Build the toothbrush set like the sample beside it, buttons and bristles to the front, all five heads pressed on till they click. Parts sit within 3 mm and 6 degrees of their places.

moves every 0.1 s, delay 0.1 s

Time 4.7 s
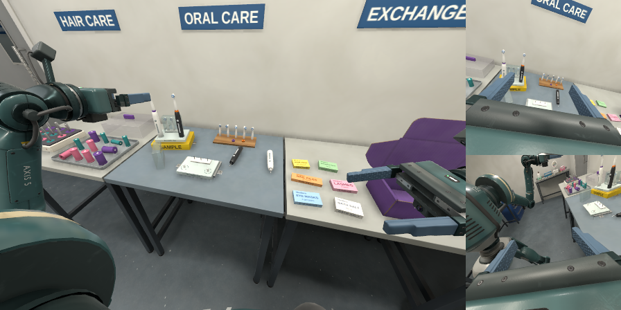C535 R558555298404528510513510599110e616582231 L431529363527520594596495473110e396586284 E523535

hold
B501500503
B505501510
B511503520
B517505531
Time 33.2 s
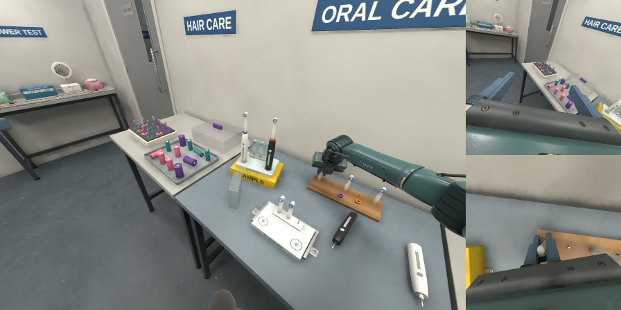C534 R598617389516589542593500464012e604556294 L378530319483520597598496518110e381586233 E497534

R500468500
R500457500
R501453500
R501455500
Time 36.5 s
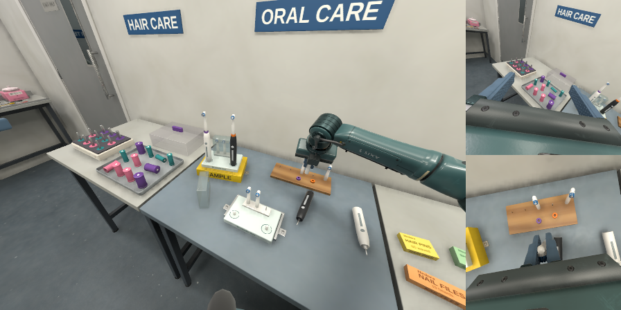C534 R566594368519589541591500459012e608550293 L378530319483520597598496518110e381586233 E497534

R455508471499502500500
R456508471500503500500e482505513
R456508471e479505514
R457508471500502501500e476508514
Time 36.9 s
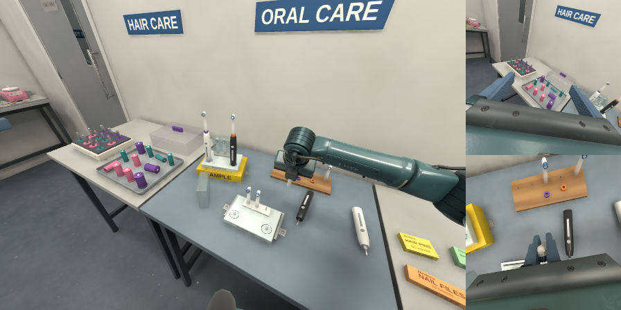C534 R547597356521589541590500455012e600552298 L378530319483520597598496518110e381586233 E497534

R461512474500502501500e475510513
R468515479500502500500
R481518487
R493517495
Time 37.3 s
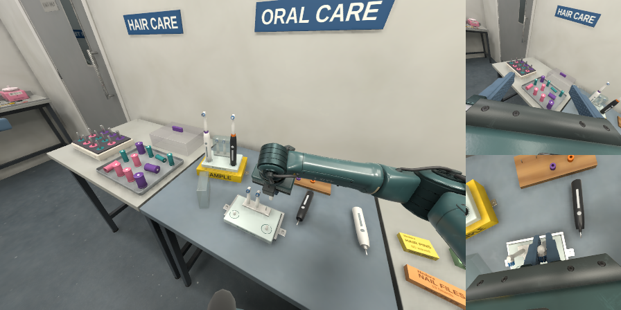C534 R532603345522589540588500453012e591557302 L378530319483520597598495518110e381586233 E497534

R499511500
hold
R500500500
hold
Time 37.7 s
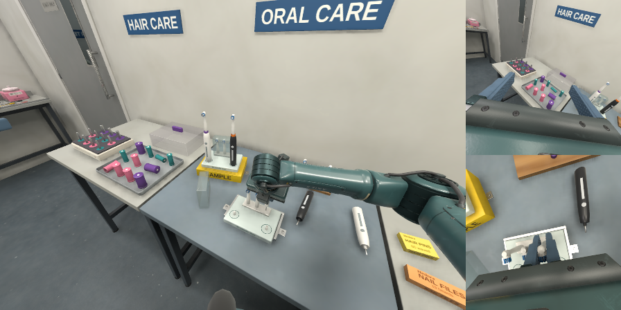C534 R531606345521589540588500453012e591558302 L378530319483520597598496518110e381586233 E497534

hold
R500503500
R500506501
R500507501
R500507500
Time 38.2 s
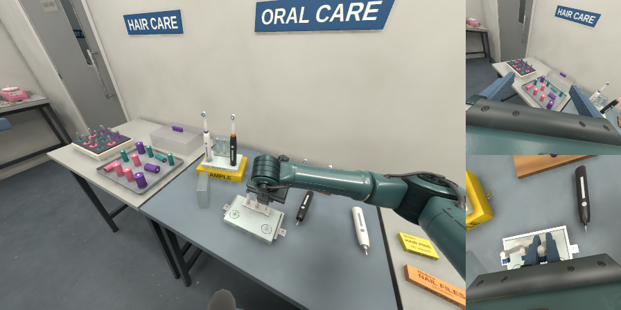C534 R531608345522589540588500453012e591559302 L378530319483520597598496518110e381586233 E497534

R500507499
R500507500
hold
R500504500
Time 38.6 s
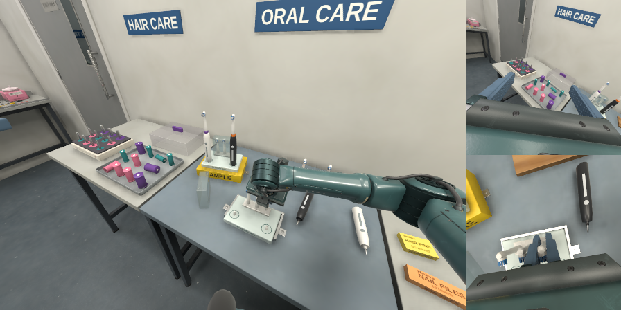C534 R531610345522589540588500453012e591560302 L378530319483520597598495518110e381586233 E497534

hold
hold
R500507500
R500510500
R500512501
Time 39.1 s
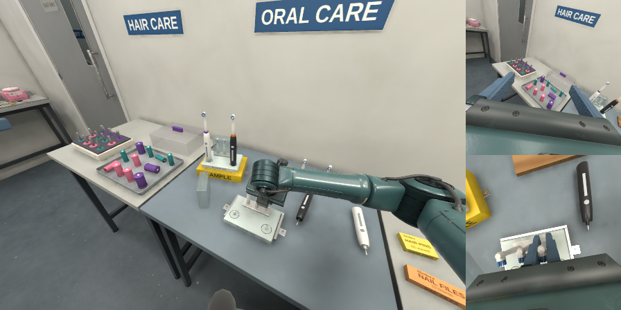C534 R531611345522589540588500453012e591560302 L378530319483520597598495518110e381586233 E497534

R500512500
R500514500
R500516500
R500516501
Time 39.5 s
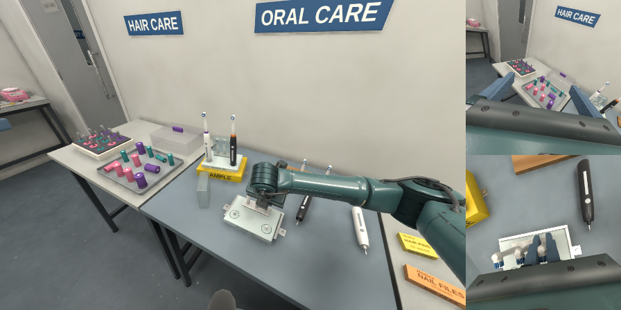C534 R531613345522589541588500453012e590561302 L378530319483519597598495518110e381586234 E497534

hold
R500509500
R500505500
R500502500
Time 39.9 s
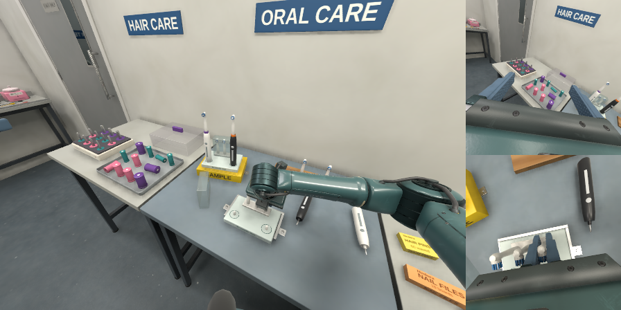C534 R531613345522589540588500453012e590561302 L378530319483520597598495518110e381586233 E497534

R500499500
hold
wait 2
R500498500500500500510
hold
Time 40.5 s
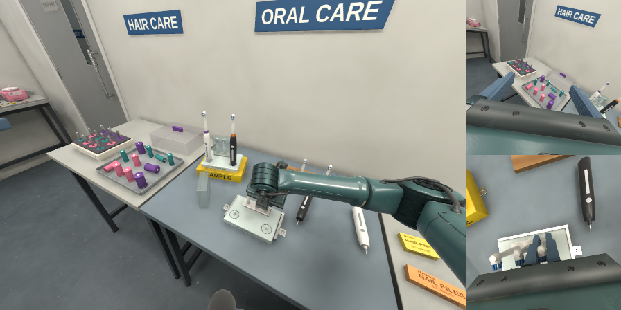C534 R531613345522589540588500453012e591561301 L378530319483520597598495518110e381586233 E497534

R500499500
hold
R500496500
R500487500
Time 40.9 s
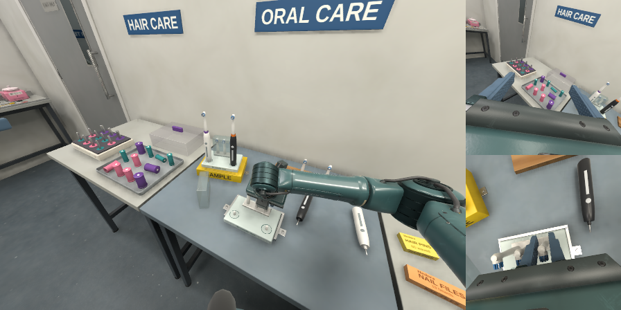C534 R531612345522589540588500453022e591561301 L378530319483520597598496518110e381586233 E497534

R499474500
R497464501499499500500
R486463504499496500500
R468470509498490500500
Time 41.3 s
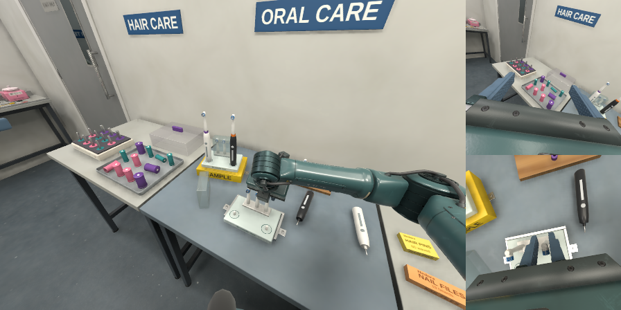C534 R530600345521589540589500454022e589555304 L378530319483520597598496518110e381586233 E497534

R454480513497486500500
R447488515497485501500
R445494515498485501500
R445498515499486501500
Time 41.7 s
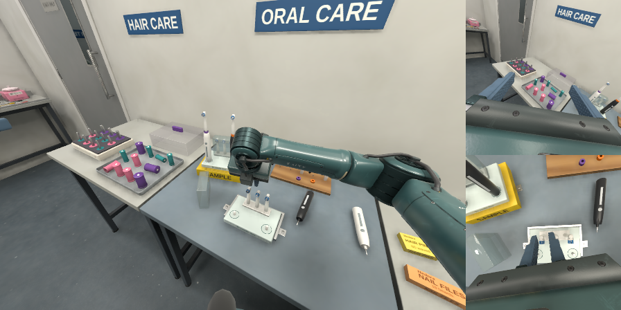C534 R510592351512591539596499473022e572551310 L378530319483520597598495518110e381586233 E497534

R445500515499486501500
R445499515499486501500
R446499515500486501500
R449500514500486501500
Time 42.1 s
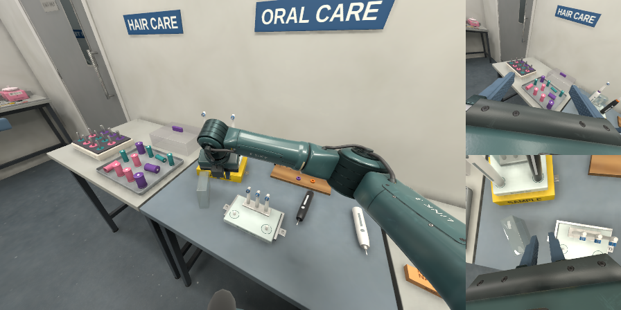C534 R486592357503592539600499493022e552549312 L378530319483520597598496518110e381586233 E497534

R461504511500489501500
R479512506
R493514503501498500500
R499508501
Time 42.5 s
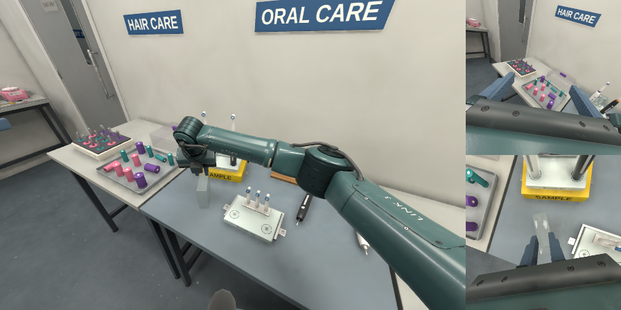C534 R473595361498592538600500505022e542550310 L378530319483520597598496518110e381586233 E497534

hold
hold
hold
R500500500500500500540
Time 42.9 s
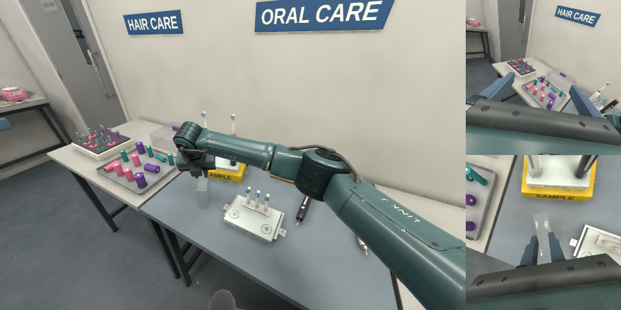C534 R472596361498592539600500506022e543550310 L378530319483520597598496518110e381586233 E497534

R500500500
hold
hold
hold
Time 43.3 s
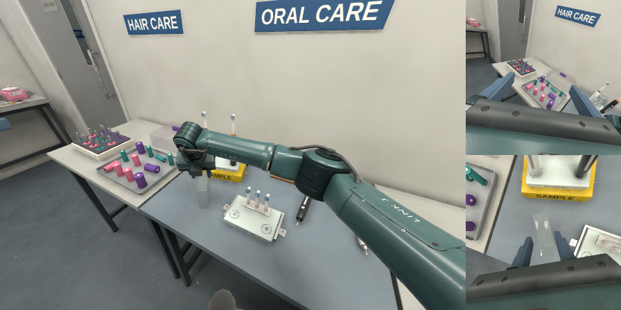C534 R472596361498592539600500506052e543550310 L378530319483520597598496518110e381586233 E497534

hold
hold
hold
R500504502
R501510504
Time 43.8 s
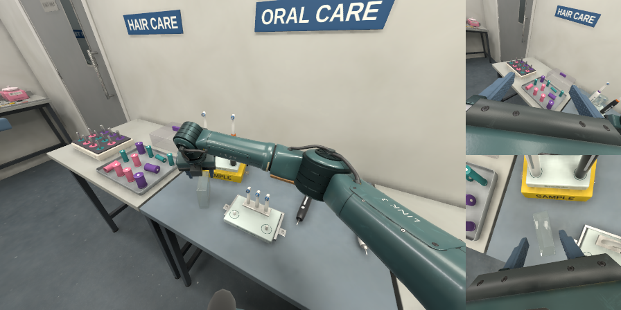C534 R472596361498592539600500506062e542550310 L378530319483520597598495518110e381586233 E497534

R500518505
R500525506
R500528506
R500525505
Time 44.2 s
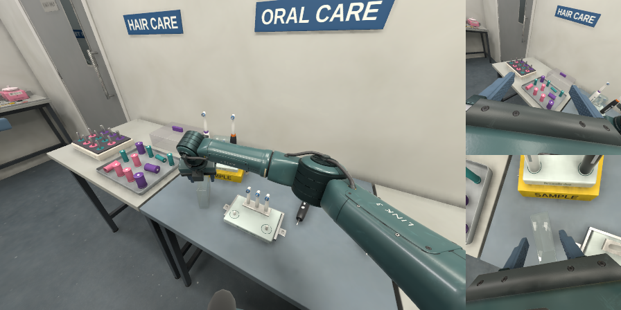C534 R473606363498592539600500506062e541554309 L378530319483520597598495518110e381586233 E497534

R500519503
R500514502500500501500
R500509502
R500504501
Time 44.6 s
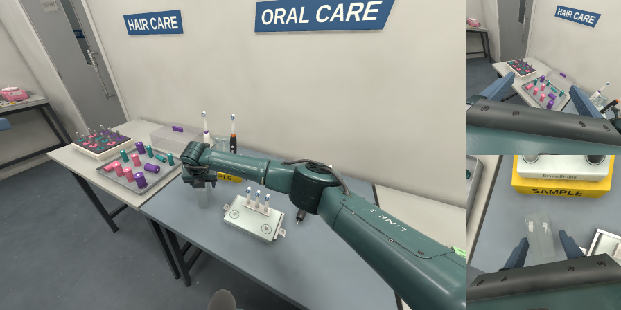C534 R473613365497592539600501506062e540557308 L378530319483520597598496518110e381586233 E497534

hold
hold
hold
R500500500500500500497
hold
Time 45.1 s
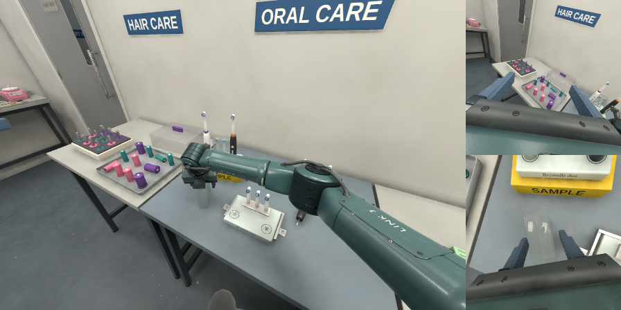C534 R473613365497592539600501506062e540558308 L378530319483520597598496518110e381586233 E497534

hold
R500500500500500500497
hold
R500500500500500500497
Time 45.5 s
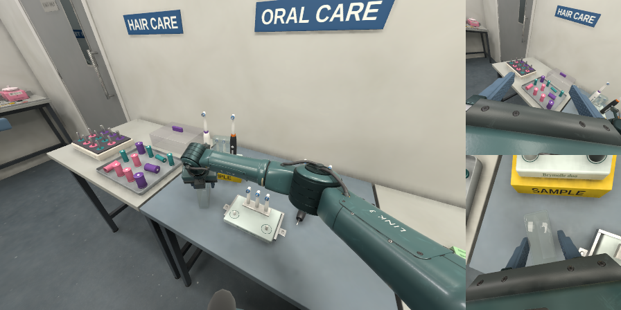C534 R473613365497592539600501506056e540558308 L378530319483520597598496518110e381586233 E497534

hold
R500500500500500500497
hold
R500500500500500500497
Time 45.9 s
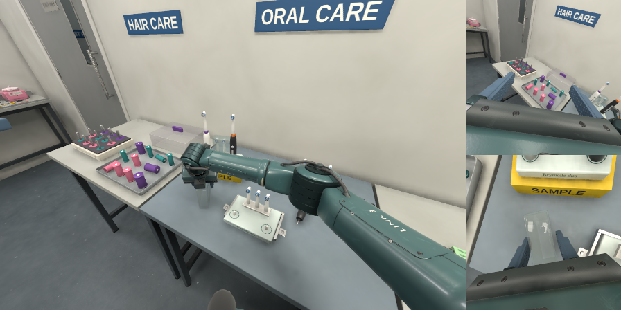C534 R473613365497592539600501506050e540558308 L378530319483520597598496518110e381586233 E497534

hold
R500500500500500500497
hold
R500500500500500500497
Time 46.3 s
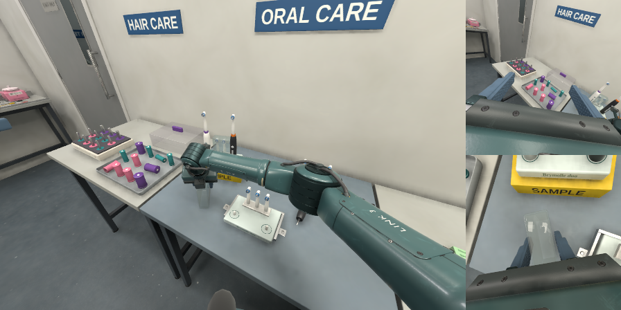C534 R473613365497592539600501506044e540558308 L378530319483520597598496518110e381586233 E497534

hold
R500500500500500500497
hold
R500500500500500500497
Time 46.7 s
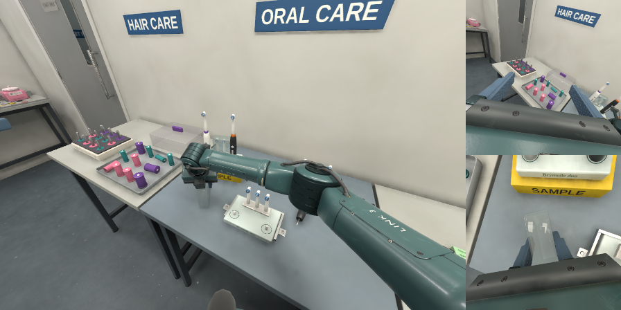C534 R473613365497592539600501506037e540558308 L378530319483520597598496518110e381586233 E497534

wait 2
R500495500
R500487500
R505477498499497500500
R513470495499492499500
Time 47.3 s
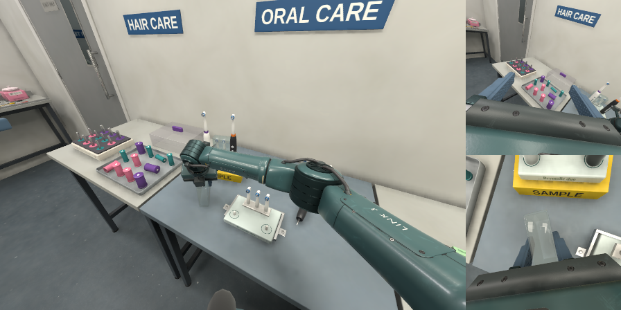C534 R473608364496592538600501508037e542555309 L378530319483520597598495518110e381586233 E497534

R521467493498488499500
R526468491497484499500
R529469490498482499500
R530469489498481499500
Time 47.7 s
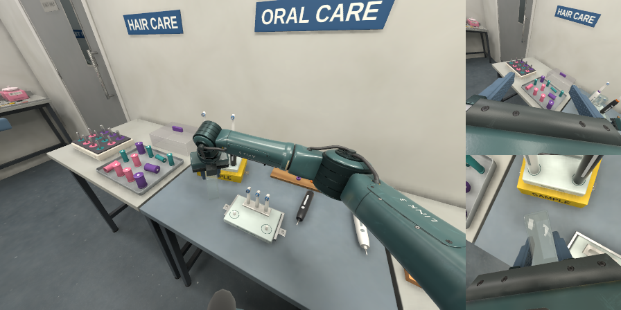C534 R484594361490593535596500529037e557549312 L378530319483520597598495518110e381586233 E497534

R529471489498481500500
R529473489498482500500
R530478489499482500500
R530483489500481500500
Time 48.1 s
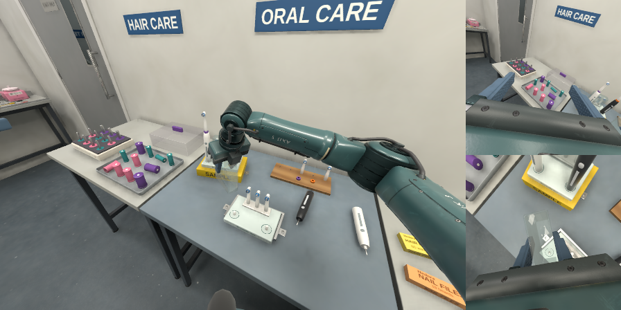C534 R496582356481594529584501554037e574546310 L378530319483520597598495518110e381586233 E497534

R529489489500481500500
R529493489500482501500
R529495489500482501500
R529495490501481501500
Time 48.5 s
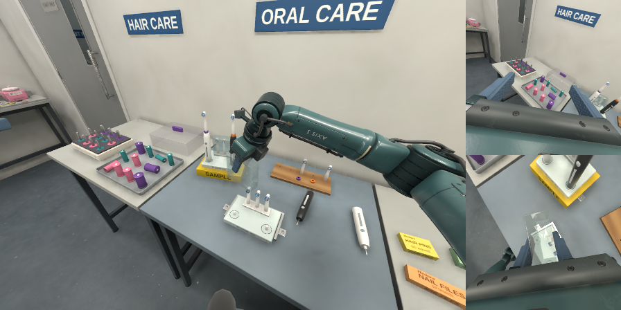C534 R507579352473593524568501573037e585546307 L378530319483520597598495518110e381586233 E497534

R527498490501482501500
R525503490501484502500
R519508493501489502500
R510514497500494501500
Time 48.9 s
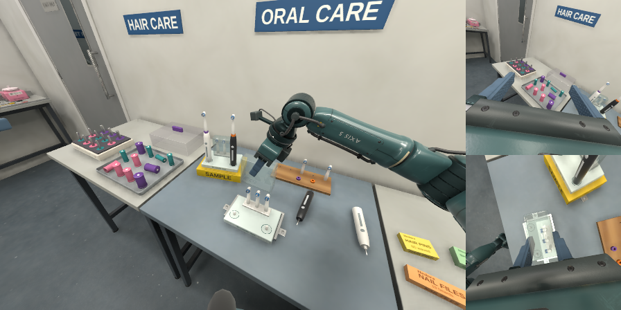C534 R519579347465592518547501588037e600548299 L378530319483520597598496518110e381586233 E497534

R502514499
R500508500
hold
hold
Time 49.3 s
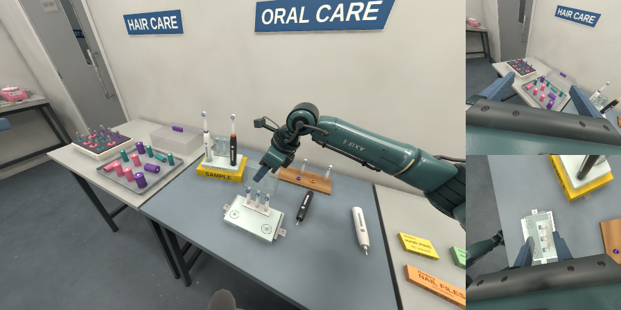C534 R520583347464592517545501589037e601550298 L378530319483520597598496518110e381586233 E497534

R499506499500502500500
R498514498499503500500
R499525498
R499531499
